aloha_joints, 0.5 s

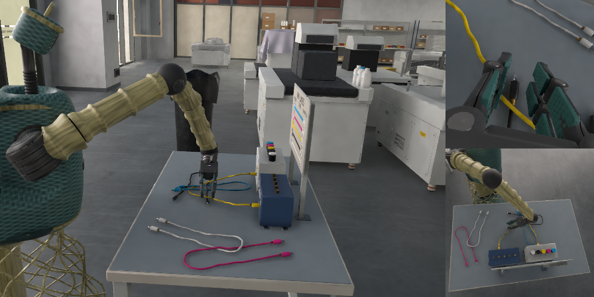R joints 119 -14 28 85 131 94 166, 688 -28 50, -25 -81 -54, -96 29 0, 32. Torso joints 587. Base. Camera 265 -1497 726, 30 91 -30, 95 -30 3
[2.079, -0.245, 0.491, 1.485, 2.288, 1.635, 2.894, 0.29, 0.587, 0.000, 0.000, 0.000]

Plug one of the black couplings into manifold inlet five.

[2.123, -0.200, 0.513, 1.577, 2.239, 1.519, 2.896, 0.26, 0.587, 0.000, 0.000, 0.000]
